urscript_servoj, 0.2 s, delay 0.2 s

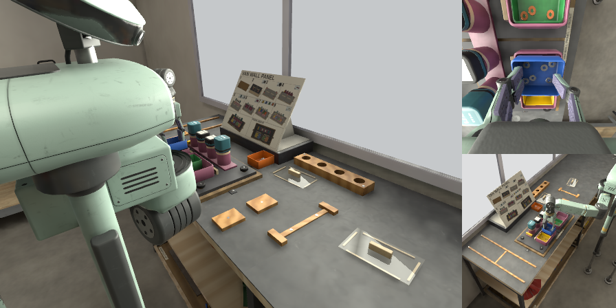R joints -106 104 81 75 78 102 -61, 456 540 115, 0 0 -100, -100 2 0, 59. Torso joints 583. Base. Camera 97 -482 514, 48 77 -42, 83 -55 -7
servoj([-1.8484, 1.8228, 1.4108, 1.3131, 1.3673, 1.7855, -1.0572])
rq_move(129)
set_torso([0.583])
set_base([0.000, 0.000, 0.0000])

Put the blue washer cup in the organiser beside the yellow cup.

servoj([-1.8526, 1.8099, 1.4191, 1.3260, 1.3750, 1.7727, -1.0623])
set_base([0.000, 0.000, 0.0001])
